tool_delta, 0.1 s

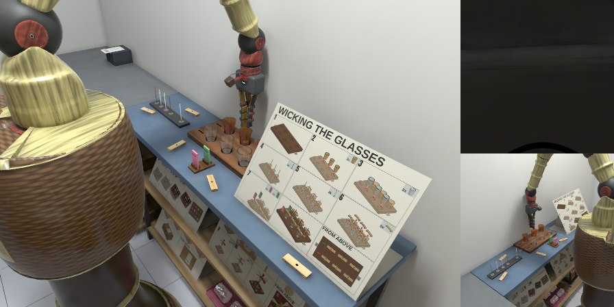R 65 562 1015, 0 100 0, 61 0 -79, 1. Camera 666, 0 57 82, 100 -1 0

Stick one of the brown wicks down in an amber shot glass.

R500499501500500500499
